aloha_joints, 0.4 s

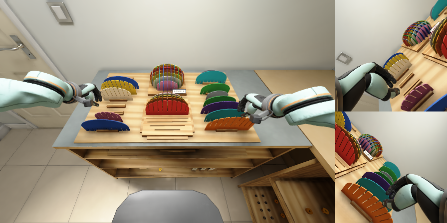R joints 73 100 -70 143 68 -70 98, 416 -278 1013, 13 0 -99, 99 0 13, 10, tips 12 27 105, 18 50 105, 3 49 105. L joints 92 93 -91 132 67 -64 96, 469 281 1012, 13 0 -99, -99 -1 -13, 11, tips 12 -26 104, 17 -51 106, 3 -49 106. Torso joints 250. Base. Head 0 45. Camera 130 0 1371, 63 0 -78, 0 -100 0
[1.605, 1.626, -1.580, 2.304, 1.172, -1.118, 1.669, 0.13, 0.012, -0.026, 0.104, 0.017, -0.051, 0.106, 0.003, -0.049, 0.106, 1.277, 1.739, -1.224, 2.499, 1.188, -1.217, 1.718, 0.13, 0.012, 0.027, 0.105, 0.018, 0.050, 0.105, 0.003, 0.049, 0.105, 0.250, 0.000, 0.000, 0.000, 0.001, 0.777]

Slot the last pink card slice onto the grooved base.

[1.571, 1.620, -1.587, 2.310, 1.119, -1.107, 1.695, 0.17, 0.012, -0.026, 0.104, 0.017, -0.053, 0.105, 0.003, -0.053, 0.106, 1.277, 1.740, -1.224, 2.500, 1.189, -1.217, 1.718, 0.12, 0.012, 0.027, 0.104, 0.018, 0.050, 0.105, 0.003, 0.049, 0.105, 0.250, 0.000, 0.000, 0.000, -0.001, 0.776]
